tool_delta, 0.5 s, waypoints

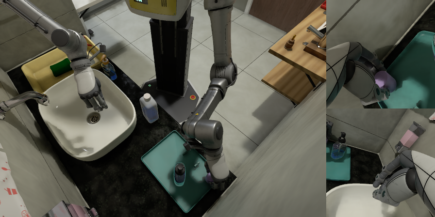R -255 609 397, 14 98 -15, 20 -18 -96, 3, tips 17 41 134, 26 60 135, 7 60 135, -11 44 72. L 157 815 173, 0 100 0, -37 0 93, 32, tips 15 -28 134, 26 -76 135, 7 -75 135, -11 -44 70. Base. Camera 856, -4 85 52, 100 4 0

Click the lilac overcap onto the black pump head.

R500500500t500500500m500500500r500500500 L500500500500500500483t504459483i497524492m499521492r500500494 B500500500
